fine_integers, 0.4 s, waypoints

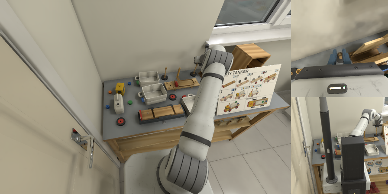R 806 -413 889, 66 -14 -74, -21 -98 0, 18. Base. Head -8 51. Camera -1 139 1517, 62 -9 -78, -14 -99 0
80551,-41338,88923,28449,-2945,10960,1802,0,0,0,-1424,8872

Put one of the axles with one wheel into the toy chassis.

80527,-41363,88966,28442,-2944,10969,2,1,0,0,-1486,8872
